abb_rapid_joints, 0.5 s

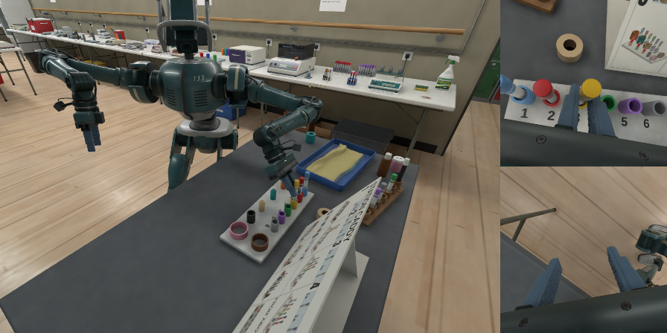R joints 127 57 -117 117 -79 80 -54, 427 -243 913, 18 0 -98, -92 -35 -17, 60. L joints 64 71 -69 110 41 -92 92, 484 460 818, 36 53 -77, 82 -57 -1, 12. Torso joints 255. Base. Camera 1140 371 1333, -83 -8 -55, -10 99 1
T_ROB_R: MoveAbsJ [127.0,56.7,-117.1,117.2,-78.9,79.7,-54.4], vmax, fine, tool0;
T_ROB_R: g_MoveTo 60.1;
T_ROB_L: MoveAbsJ [63.5,71.0,-68.6,110.1,40.9,-91.7,92.3], vmax, fine, tool0;
T_ROB_L: g_MoveTo 12.3;
Set_torso [255.4];
Set_base [0.0,0.0,0.0];

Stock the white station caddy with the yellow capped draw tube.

T_ROB_L: MoveAbsJ [62.3,70.7,-69.1,109.7,39.9,-90.6,93.1], vmax, fine, tool0;
T_ROB_L: g_MoveTo 10.0;
